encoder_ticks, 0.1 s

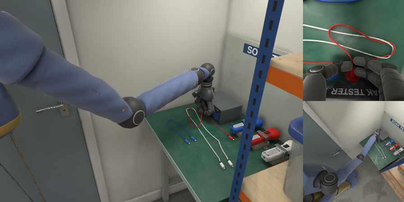R joints 39 8 8 55 6 -92 -71, 973 -436 33, 3 -2 -100, 59 81 0, 2, tips 0 -14 158, 15 9 159, -15 13 160. Torso joints 919. Base. Camera -77 -792 748, 71 49 -50, 54 -84 -5
2495,2139,2138,2671,2120,997,1239,2,0,-14,158,15,9,159,-15,13,160,919,0,0,2048

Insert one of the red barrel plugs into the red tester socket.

2494,2138,2138,2673,2120,997,1240,17,0,-21,159,15,19,160,-15,19,161,919,0,0,2048
